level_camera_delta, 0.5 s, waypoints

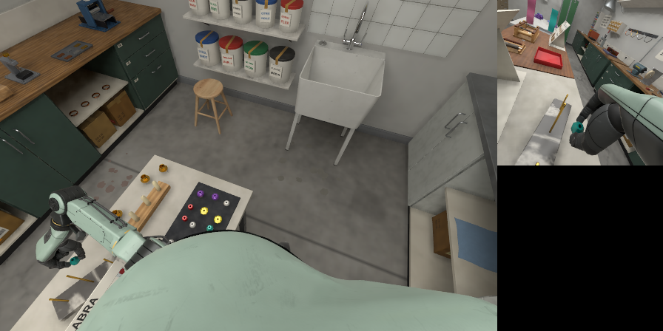R -600 806 157, 6 99 -16, -82 -4 -58, 11, tips 19 34 149, 21 77 150, 8 53 81, -14 50 72. Base. Camera 953, 0 83 56, 100 0 0

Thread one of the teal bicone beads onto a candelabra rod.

R453493431502489497489t501508498i501494498m500500500r500500500 B500500500
